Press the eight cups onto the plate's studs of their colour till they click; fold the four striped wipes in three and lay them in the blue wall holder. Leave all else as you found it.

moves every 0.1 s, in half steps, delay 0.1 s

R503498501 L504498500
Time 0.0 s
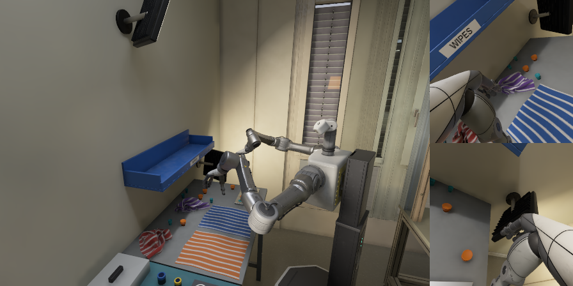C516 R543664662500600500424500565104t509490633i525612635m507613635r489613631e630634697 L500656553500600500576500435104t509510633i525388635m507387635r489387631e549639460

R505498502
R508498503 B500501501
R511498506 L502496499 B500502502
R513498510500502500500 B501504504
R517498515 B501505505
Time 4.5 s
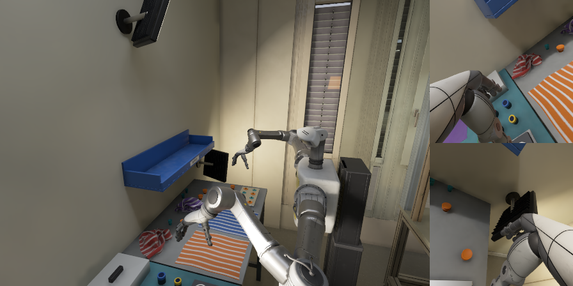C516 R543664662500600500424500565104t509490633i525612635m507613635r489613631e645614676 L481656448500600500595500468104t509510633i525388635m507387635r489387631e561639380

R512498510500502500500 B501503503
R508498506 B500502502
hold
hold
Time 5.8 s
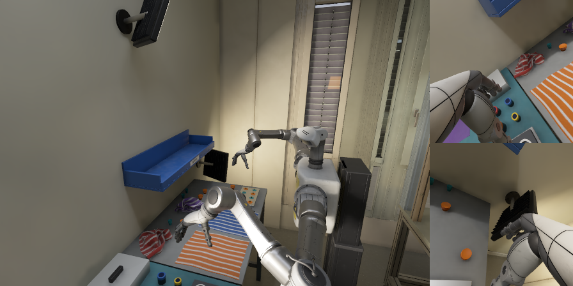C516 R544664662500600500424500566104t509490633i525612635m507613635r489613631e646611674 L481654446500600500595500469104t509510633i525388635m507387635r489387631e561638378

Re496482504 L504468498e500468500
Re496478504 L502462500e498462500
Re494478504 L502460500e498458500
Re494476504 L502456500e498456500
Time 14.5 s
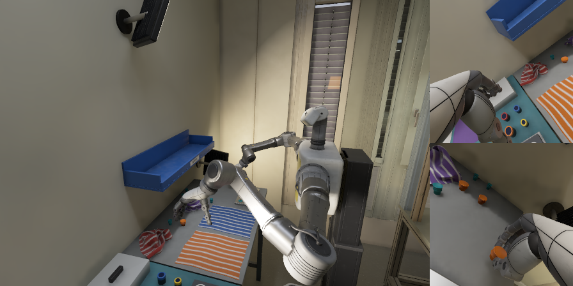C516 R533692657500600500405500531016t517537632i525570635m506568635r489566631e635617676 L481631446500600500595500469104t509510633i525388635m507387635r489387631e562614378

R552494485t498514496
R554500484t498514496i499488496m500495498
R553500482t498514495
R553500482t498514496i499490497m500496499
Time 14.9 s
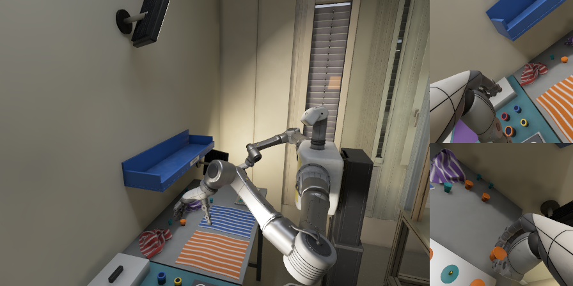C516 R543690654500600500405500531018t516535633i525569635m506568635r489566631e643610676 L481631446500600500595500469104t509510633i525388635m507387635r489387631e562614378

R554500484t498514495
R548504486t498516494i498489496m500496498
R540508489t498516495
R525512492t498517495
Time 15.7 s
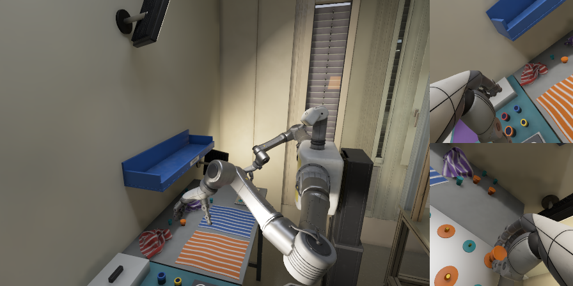C516 R555694650500600500405500531020t516533633i526570635m506570635r489566631e650604675 L481631446500600500595500469104t509510633i525388635m507387635r489387631e561614378

Rt499526490
Rt499525491i496483494
Rt499524491i497484494
Rt499524491m500492497
Rt499524491
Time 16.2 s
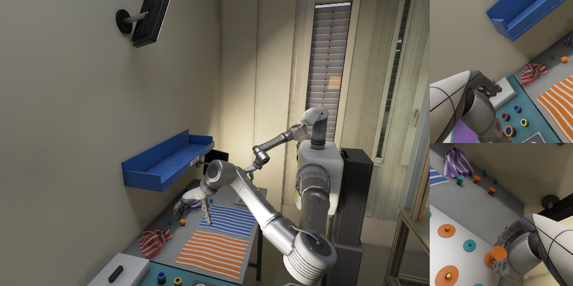C516 R555694650500600500405500531022t516532634i526571635m506570635r489566631e650604675 L481631446500600500595500469104t509510633i525388635m507387635r489387631e562614378

Rt499526490
R500500500t500528490i496482494m500491497
R501504502t500530489i496481494m500490497
R499506503t500531488i496480493
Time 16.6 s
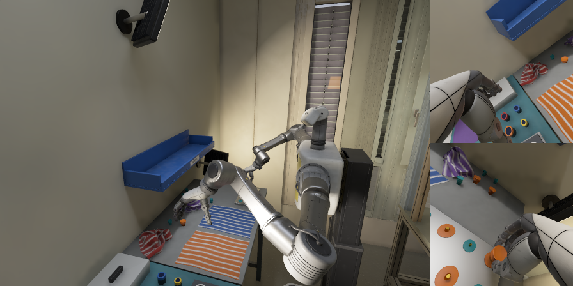C516 R555694650500600500405500531023t516532634i526572635m506571635r489566631e650604675 L481631446500600500595500469104t509510633i525388635m507387635r489387631e562614378

R499506503t500530488
Rt500529489
Rt500528489m501490496
Rt500528490i496480493
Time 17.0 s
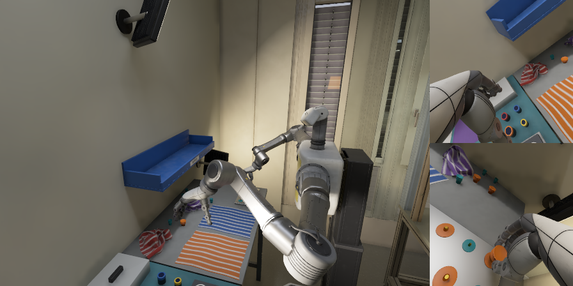C516 R554695651500600500405500531023t516532634i526572635m506571635r489566631e650605675 L481631446500600500595500469104t509510633i525388635m507387635r489387631e562614378

Rt500527490
Rt499527490
Rt499527490
Rt499527491i497481494
R502504499t499527491
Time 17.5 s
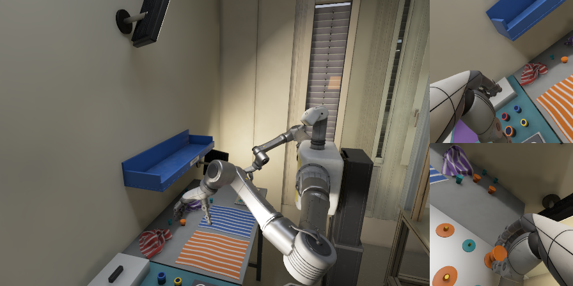C516 R554695651500600500405500531023t516532634i526572635m506571635r489566631e650605675 L481631446500600500595500469104t509510633i525388635m507387635r489387631e562614378

R502508499t499526491
R502510499t499526491m501491497
R502508499t499525491i496482494
R502508499t499525491m500492497
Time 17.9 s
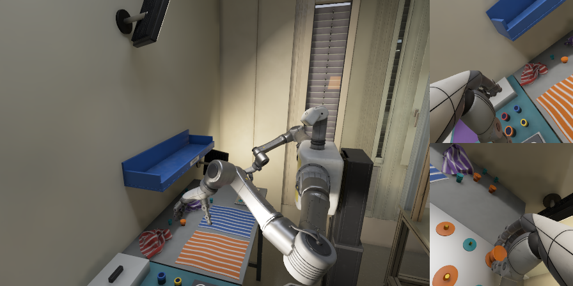C516 R554697651500600500405500531023t515532634i526571635m507571635r489566631e649606675 L481631446500600500595500469104t509510633i525388635m507387635r489387631e562614378

R502508499t499525491
R502508499t499525491
R504510499t499527491i497481494m501491497
R502512499t500529489i497480493
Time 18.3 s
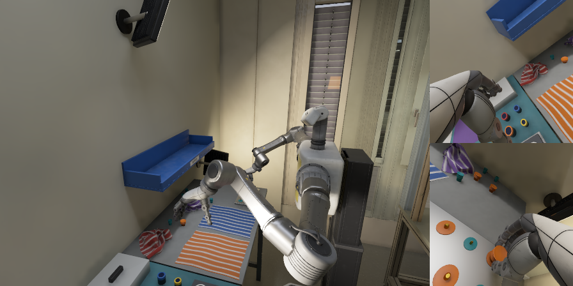C516 R554698651500600500405500531023t515532634i525572635m506571635r489566631e649607675 L481631446500600500595500469104t509510633i525388635m507387635r489387631e561614378

R502512499t500530489i497479493m501490497
R502512499t500530489i497480493
R502514499t500530489
Rt500530489
Rt503531488i497482494m500490497
Rt503531488
Rt503531488
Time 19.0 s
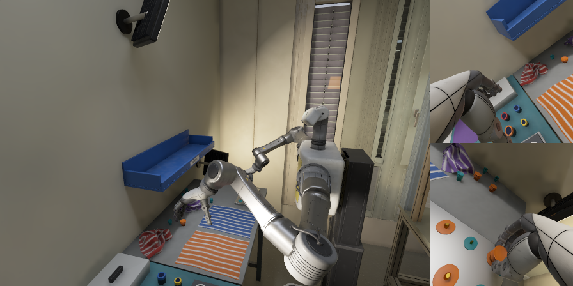C516 R554698651500600500405500531023t515532634i526571635m506570635r489566631e649608675 L481631445500600500595500469104t509510633i525388635m507387635r489387631e561614378

R502514499t503532488
Rt503532488i497481494
Rt503531488
Rt503531488i497482494
Rt503530488
R502508499t503530489m500491497
R502502499t503530489
R502498499t503531488
R502492499t503531488
R502488499t503530489
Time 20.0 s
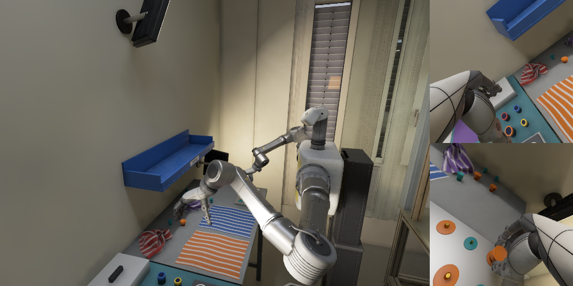C516 R554698651500600500405500531023t515532634i526571635m505570635r489566631e649608675 L481631446500600500595500469104t509510633i525388635m507387635r489387631e561614378

R502486499t503529489
R502488499t503528489i497483494
R502494499t503527490i497483495
Rt502526491i497484495m501491497
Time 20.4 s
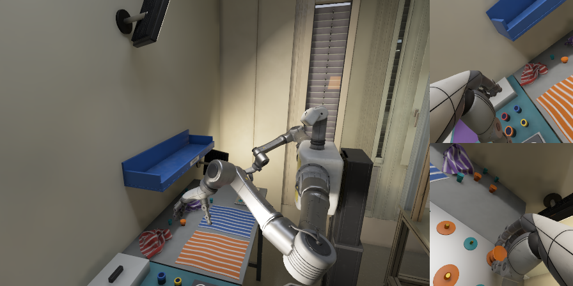C516 R554697651500600500405500531023t515532634i526572635m505571635r489566631e649607675 L481631446500600500595500469104t509510633i525388635m507387635r489387631e562614378

Rt502526491
R502496499t502525491m501492497
Rt502524492i498484495
R502494499t502524492i498485495
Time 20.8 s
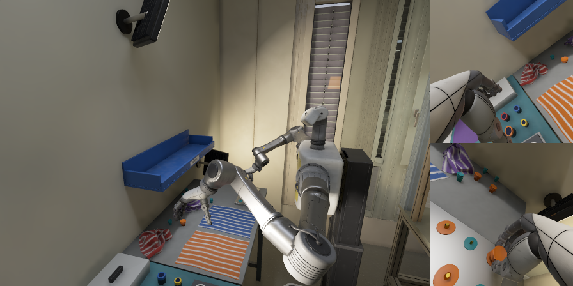C516 R554698651500600500405500531024t515532634i526572636m506571636r489566631e649607675 L481631446500600500595500469104t509510633i525388635m507387635r489387631e562614378

Rt502524492
R502498499t502524492
Rt502524492
Rt502524492
Rt502524492
R502498499t502524492
Rt502524492
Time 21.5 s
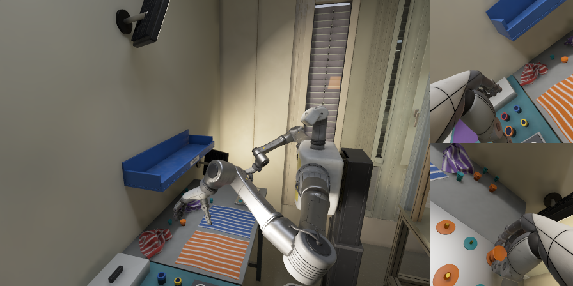C516 R554698651500600500405500531023t515532634i526572635m506571636r489566631e649607675 L481631446500600500595500469104t509510633i525388635m507387635r489387631e562614378

Rt502524492
Rt502524492
Rt502524492
Rt502524492
Rt502524492
Rt502524492
Rt502524492
Rt501513496i498492498m500495498
Rt500501500i500499500m500499500
Rt500499500i500501500m500501500r500501500
hold
Rt500500499i500501500m500501500r500502500
Rt500499500i500501500m500501500r500502500
Rt499496500i500504500m500505500r500505500
Rt499491500i499508499m501509499r500511500
Rt498490500i499509500m501510500r500515500
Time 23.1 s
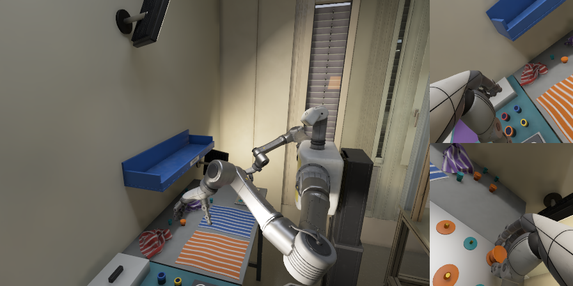C516 R554698651500600500405500531030t515528634i527575636m505574636r489569631e649607675 L481631446500600500595500469104t509510633i525388635m507387635r489387631e562614378

Rt499493500i499506500m501506500r500511500
Ri499502500m500502500
hold
hold
